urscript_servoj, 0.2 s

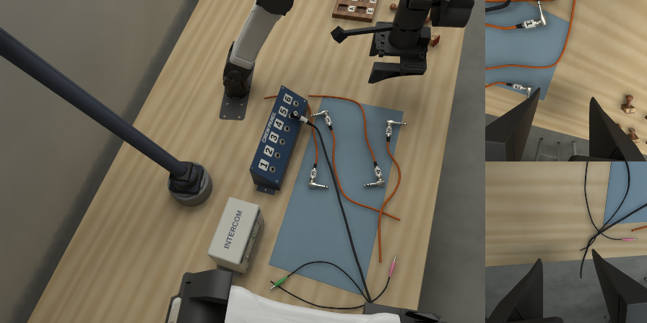R joints 0 23 77 79 88 1, 398 -293 122, 3 4 -100, 3 100 4, 75. L joints 1 27 72 83 91 1, 398 295 116, -5 2 -100, 0 100 2, 75. Camera 319 -324 855, -21 42 -88, 97 17 -16
servoj([-0.0030, 0.3980, 1.3362, 1.3732, 1.5301, 0.0254]) # right
rq_move(0) # right
servoj([0.0210, 0.4797, 1.2554, 1.4539, 1.5861, 0.0214]) # left
rq_move(0) # left

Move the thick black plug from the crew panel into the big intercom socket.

servoj([0.0210, 0.4796, 1.2576, 1.4530, 1.5861, 0.0214]) # left
rq_move(24) # left
